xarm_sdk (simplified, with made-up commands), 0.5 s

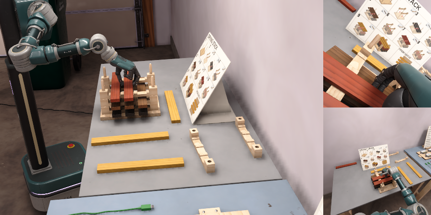R 293 -610 119, 1 -1 -100, 93 -37 1, 34, tips 15 24 124, 24 72 125, 7 72 125, -10 43 56, -22 42 51. Base. Camera -264 -2096 796, 39 80 -46, 89 -45 -5
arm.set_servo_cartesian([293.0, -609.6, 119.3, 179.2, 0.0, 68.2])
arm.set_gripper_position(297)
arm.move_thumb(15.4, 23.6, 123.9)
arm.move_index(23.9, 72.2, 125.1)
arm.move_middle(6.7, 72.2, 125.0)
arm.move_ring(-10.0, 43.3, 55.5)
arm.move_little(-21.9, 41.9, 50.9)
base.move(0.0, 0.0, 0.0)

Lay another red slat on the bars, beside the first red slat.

arm.set_servo_cartesian([296.4, -603.0, 137.7, 179.2, 0.0, 68.2])
arm.set_gripper_position(373)
arm.move_thumb(15.2, 19.6, 124.1)
arm.move_index(23.9, 76.0, 125.2)
arm.move_middle(6.7, 76.0, 125.2)
arm.move_ring(-10.4, 42.9, 55.7)
arm.move_little(-21.5, 41.9, 50.9)
base.move(0.0, -0.1, 0.0)
